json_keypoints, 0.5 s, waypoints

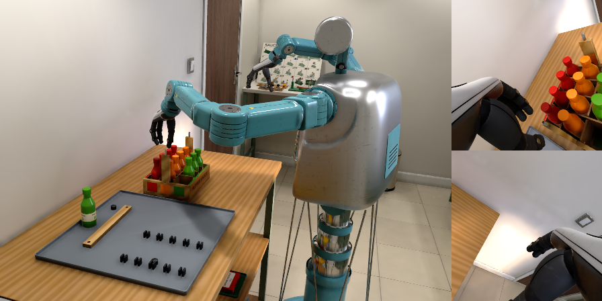R 493 -244 323, 0 0 -100, 100 0 0, 96, tips 15 -12 123, 21 106 124, 4 106 125. L 513 374 216, 0 -1 -100, -98 21 0, 35, tips 15 -22 124, 21 -72 125, 4 -72 126. Base. Camera -379 1369 664, 51 -79 -33, -83 -55 4
{"right": {"points": [493.0, -244.4, 443.3, 435.1, -244.4, 323.3, 551.1, -244.4, 323.3], "thumb": [15.0, -12.0, 123.1], "index": [21.2, 105.6, 124.3], "middle": [4.0, 106.3, 125.3]}, "left": {"points": [513.5, 375.5, 335.9, 486.2, 380.1, 215.9, 540.3, 368.5, 215.9], "thumb": [15.2, -21.8, 124.3], "index": [20.8, -72.3, 125.1], "middle": [3.7, -71.9, 125.6]}, "base": [0.0, 0.0, 0.000]}

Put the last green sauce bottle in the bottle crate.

{"right": {"points": [493.1, -244.4, 443.3, 435.2, -244.4, 323.2, 551.2, -244.4, 323.3]}, "left": {"points": [551.3, 565.1, 309.0, 524.3, 556.8, 189.1, 577.4, 572.6, 188.9], "thumb": [15.4, -21.9, 124.3], "index": [20.7, -72.4, 125.1]}}
